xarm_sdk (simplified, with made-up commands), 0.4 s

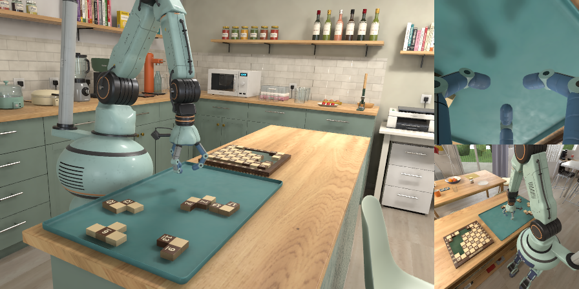R -94 -348 911, 2 -1 -100, 99 11 2, 47, tips 0 -31 133, 27 16 133, -27 15 133. Base. Camera -940 -890 1245, 87 44 -24, 46 -89 5
arm.set_servo_cartesian([-93.8, -347.6, 910.9, 179.0, 0.5, 96.4])
arm.set_gripper_position(279)
arm.move_thumb(0.0, -31.3, 132.9)
arm.move_index(27.1, 15.7, 132.9)
arm.move_middle(-27.2, 15.3, 132.7)
base.move(0.0, 0.0, 0.0)

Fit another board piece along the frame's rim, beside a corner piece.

arm.set_servo_cartesian([-214.9, -321.5, 905.0, 179.7, 0.3, 77.7])
arm.move_thumb(0.0, -31.4, 133.0)
arm.move_index(27.2, 15.8, 132.9)
arm.move_middle(-27.3, 15.5, 132.6)
base.move(-0.1, 0.0, 0.0)
